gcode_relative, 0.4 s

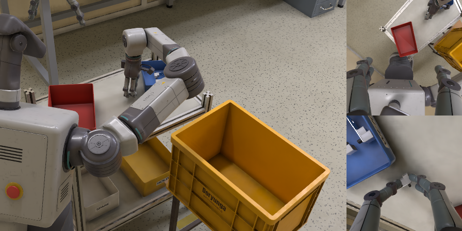R 738 -215 688, -1 0 -100, -100 9 1, 21, tips 0 -14 147, 12 17 149, -12 31 146. L 489 -41 1132, 0 0 -100, 0 -100 0, 126, tips 0 75 145, 12 -74 147, -12 -74 147. Camera -649 -521 1879, 73 7 -68, 17 -98 7

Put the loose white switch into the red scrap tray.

T1 G91 G1 X-14.2 Y4.4 Z39.1 A2.9 B-0.5 C-6.7 S5.9
